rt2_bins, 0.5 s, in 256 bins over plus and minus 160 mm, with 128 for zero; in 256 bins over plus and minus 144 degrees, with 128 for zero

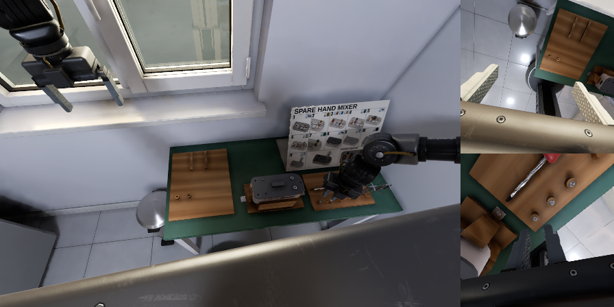R 314 -437 101, 0 0 -100, -57 -82 0, 22. L 532 253 481, 0 0 -100, 0 -100 0, 110. Base. Camera 120 -12 801, 54 -10 -84, -18 -98 0

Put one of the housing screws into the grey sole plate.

0 129 128 118 128 128 129 204 128 128 128 128 128 128 0 128 128 128
